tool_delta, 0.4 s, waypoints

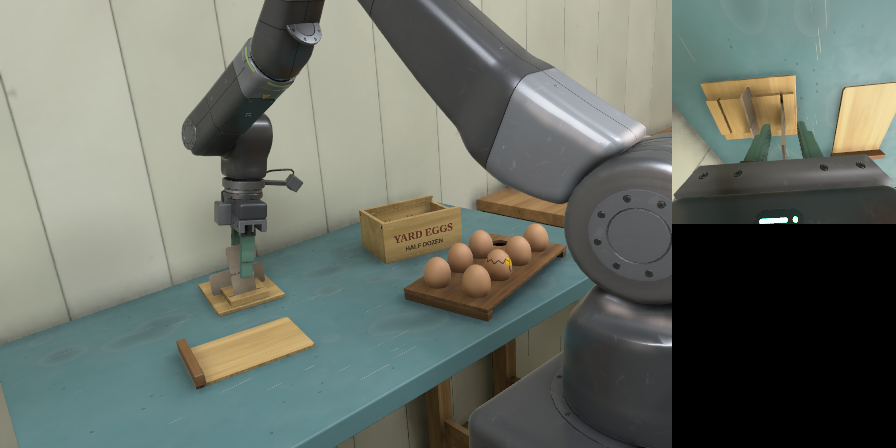R -199 338 878, -17 98 -9, 45 0 -89, 37. Base. Camera 405, -3 30 95, 99 11 0

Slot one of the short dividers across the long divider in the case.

R506500491500436501500 B500500500
